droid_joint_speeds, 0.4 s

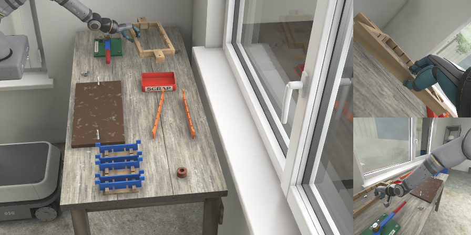R joints -3 48 9 90 9 -24 -14, 684 116 102, 48 7 -88, 87 12 48, 16, tips 13 23 104, 20 52 106, 5 52 106. Torso joints 532. Base. Camera 626 -1922 1151, 10 79 -60, 99 -12 1

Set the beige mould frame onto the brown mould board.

[0.11, -0.30, 0.03, 0.19, -0.06, 0.11, 0.04, 0.99, 0.000, 0.000, 0.000, 0.000, 0.000, 0.000, 0.000, 0.000, 0.000, 0.000, 0.000, 0.000, 0.000]
